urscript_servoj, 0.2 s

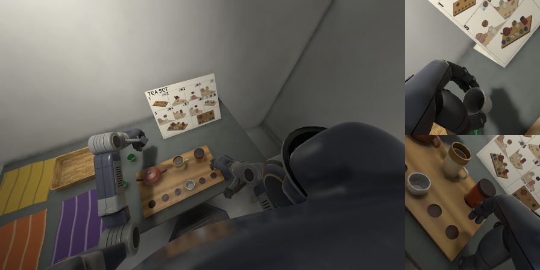R joints 1 -47 10 131 29 -53 -37, 248 -192 107, 0 0 -100, 94 34 0, 64, tips 15 7 125, 23 86 126, 7 86 125, -10 40 66, -22 39 59. L joints -1 20 -9 96 8 -78 -8, 523 103 163, 1 0 -100, -94 34 -1, 38, tips 15 -19 124, 24 -72 126, 7 -71 125, -10 -43 56, -22 -41 51. Torso joints 649. Base. Head -25 56. Camera 95 -30 739, 50 -23 -83, -42 -91 0
servoj([0.0229, -0.8166, 0.1748, 2.2924, 0.5013, -0.9303, -0.6441]) # right
rq_move(84) # right
set_thumb([0.015, 0.007, 0.125]) # right
set_index([0.023, 0.086, 0.126]) # right
set_middle([0.007, 0.086, 0.125]) # right
set_ring([-0.010, 0.040, 0.066]) # right
set_little([-0.022, 0.039, 0.059]) # right
servoj([-0.0257, 0.3411, -0.1628, 1.6820, 0.1473, -1.3656, -0.1342]) # left
rq_move(155) # left
set_thumb([0.015, -0.019, 0.124]) # left
set_index([0.024, -0.072, 0.126]) # left
set_middle([0.007, -0.071, 0.125]) # left
set_ring([-0.010, -0.043, 0.056]) # left
set_little([-0.022, -0.041, 0.051]) # left
set_torso([0.649])
set_base([0.000, 0.000, 0.0000])
set_head([-0.4353, 0.9806])

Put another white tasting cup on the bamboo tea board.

servoj([-0.0520, -0.8271, 0.4394, 2.2601, 0.7595, -0.9839, -0.7832]) # right
set_thumb([0.015, 0.007, 0.124]) # right
set_index([0.023, 0.087, 0.126]) # right
set_ring([-0.010, 0.040, 0.065]) # right
set_little([-0.021, 0.039, 0.058]) # right
servoj([-0.0640, 0.2244, -0.1924, 1.8572, 0.0951, -1.4272, -0.0685]) # left
rq_move(194) # left
set_thumb([0.016, -0.034, 0.121]) # left
set_index([0.023, -0.064, 0.123]) # left
set_middle([0.006, -0.065, 0.123]) # left
set_little([-0.021, -0.040, 0.052]) # left
